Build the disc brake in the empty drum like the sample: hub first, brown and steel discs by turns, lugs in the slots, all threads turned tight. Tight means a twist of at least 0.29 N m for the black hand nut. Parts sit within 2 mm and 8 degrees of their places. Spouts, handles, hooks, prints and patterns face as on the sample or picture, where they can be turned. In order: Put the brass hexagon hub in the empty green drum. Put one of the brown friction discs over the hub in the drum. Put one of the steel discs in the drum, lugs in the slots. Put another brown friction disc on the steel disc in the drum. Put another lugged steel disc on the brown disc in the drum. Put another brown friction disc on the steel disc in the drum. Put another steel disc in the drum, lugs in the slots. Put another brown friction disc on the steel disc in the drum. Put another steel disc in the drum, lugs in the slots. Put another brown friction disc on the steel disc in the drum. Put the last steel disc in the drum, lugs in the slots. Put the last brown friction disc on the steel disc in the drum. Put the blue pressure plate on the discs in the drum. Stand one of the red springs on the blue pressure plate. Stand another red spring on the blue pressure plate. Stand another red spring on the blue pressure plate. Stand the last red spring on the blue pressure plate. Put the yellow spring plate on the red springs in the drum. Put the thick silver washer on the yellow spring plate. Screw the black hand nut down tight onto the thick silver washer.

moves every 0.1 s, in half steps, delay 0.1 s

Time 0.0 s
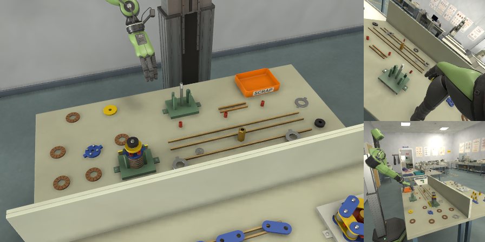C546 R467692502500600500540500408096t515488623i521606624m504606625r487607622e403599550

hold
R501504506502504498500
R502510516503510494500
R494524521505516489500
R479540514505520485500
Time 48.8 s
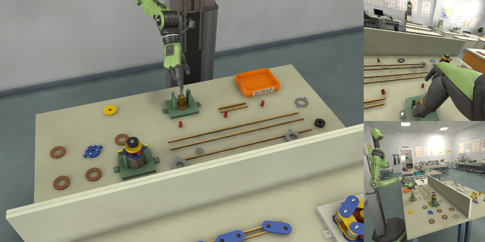C546 R502700495536593489474499404052t515501625i515593625m506544574r490540566e460662592

B500500562
R502498500 B500500569
B500500576
B500500580
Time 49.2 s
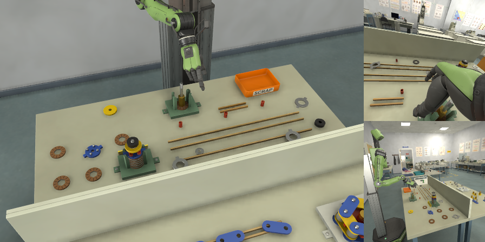C546 R521700494537593495490499400052t515501625i515593625m506544574r490540566e464662583

R502500500 B500500583
B500500583
B500500582
B500500578
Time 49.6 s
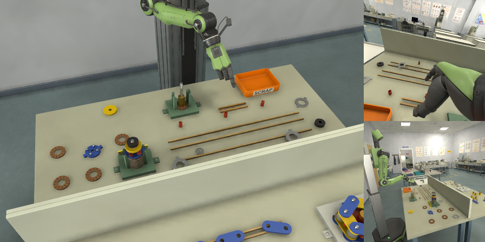C546 R547700498538593504514499401052t515501625i515593625m506544574r490540566e471663571

B500500573
B500500566
B500500557
R498500500 B500500547
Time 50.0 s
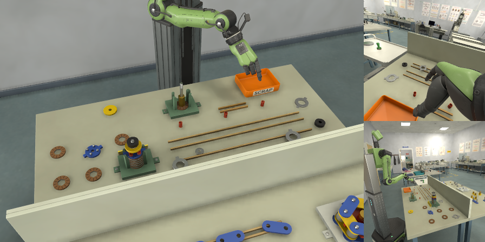C546 R569700507536593512534499406052t515501625i515593625m506544574r490540566e480663562

B500500536
B500500523
B500500511
R498500500
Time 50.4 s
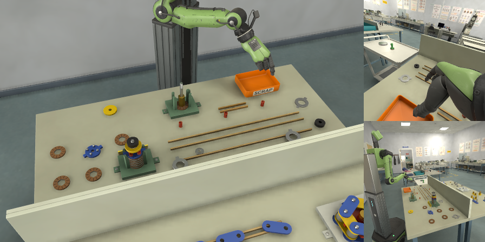C546 R580700514534593516544499410052t515501625i515593625m506544574r490540566e484662558

hold
hold
hold
R513514491t500501500i500498500
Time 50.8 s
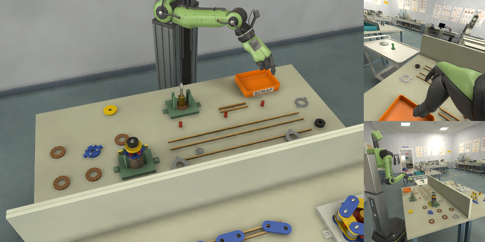C546 R580700514534593516545499411052t515501625i515593625m506544574r490540566e484662558

R528528479498498502500t501505497i500491490
R545544469t501509491i500493493
R559554462498498504500t500507491i500496492
R570562459498496504500t499502494i500499495
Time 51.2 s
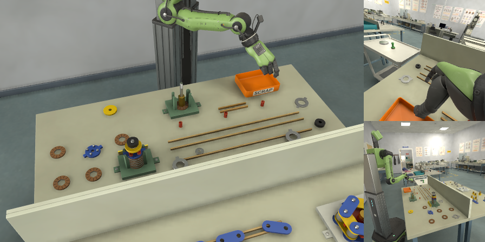C546 R585705510533593516545499411042t516507622i515584619m506544574r490540566e490664557

R576562458498496504500t499501498i500499499
R581560462498494502500t500505498i500495499m500500499r500500499
R581556468498494502500t499501497i500499499m500500501r500500501
R580548476498492502500t500499498
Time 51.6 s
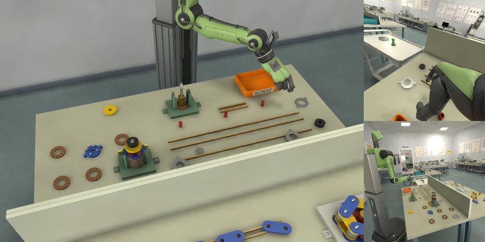C546 R600718502530594516548499412037t515511615i515582616m506544574r490540566e509666551

R572538481500492502500t500498499i500502499m500500501r500500501
R557526488500494502500
R537518492500496502500
R518508496
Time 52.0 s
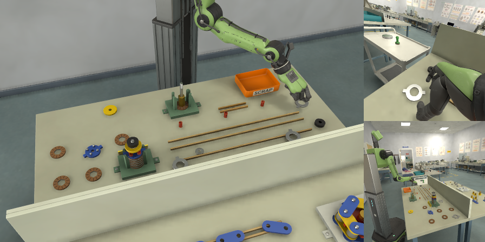C546 R615726499528594517553500415037t515511613i515582614m506544575r490540566e526664547

hold
R500500500
hold
hold
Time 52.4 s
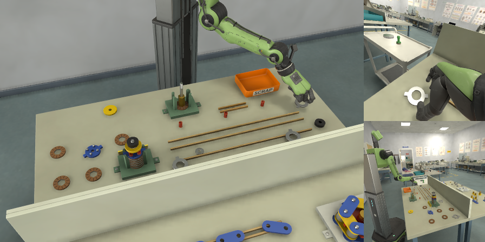C546 R618728498527595518553500416037t515511613i515582614m506544575r490540566e529663545

hold
hold
R507512507500498500500
R517524512500496500500
R521534514500494500500
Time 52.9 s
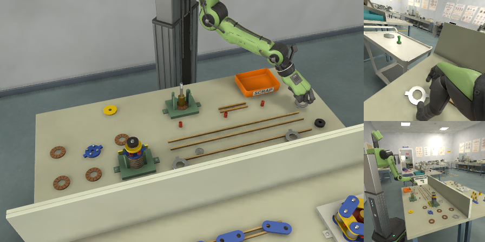C546 R618729499527595518554500416037t515511613i515582614m506544575r490540566e529663546

R517536510
R509532507500498500500
R502522504
R498512500
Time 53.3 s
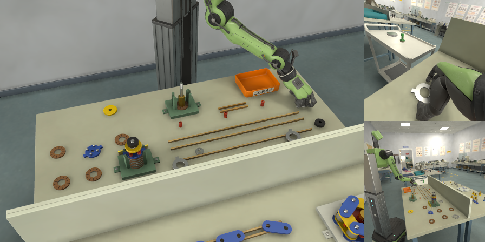C546 R622736501527595519556500417037t515511613i515582614m506544575r490540566e535662545

hold
R500502500
hold
Rt501504495i501496494
R500506500t501505494i501495494
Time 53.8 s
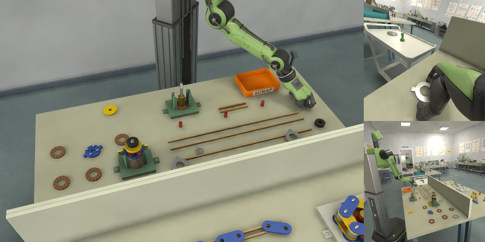C546 R621737501527595519556500417037t515511613i515582614m506544575r490540566e536661545

R500508500t501505495i501496495
R502508500t500504498i499501501
R502508500t500502500i499500500
R500506500t500502500i501497499m500500499r500500499
